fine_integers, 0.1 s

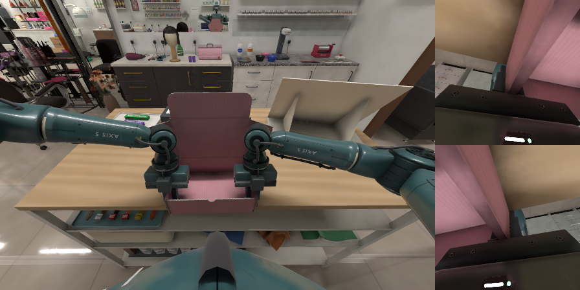R 351 -104 860, -31 -1 -95, 1 -100 1, 10. L 345 135 860, -32 0 -95, 2 -100 0, 9. Base. Head 0 41. Camera 110 0 1298, 75 0 -66, 0 -100 0
35115,-10409,85965,30916,163,-4920,1006,34548,13549,86035,-31006,-304,5034,939,0,0,0,-10,7191

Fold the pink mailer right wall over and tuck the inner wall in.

34979,-10113,84378,30769,-30,-5885,780,34224,13407,85621,-30889,-61,5613,746,-8,14,2,-32,7188
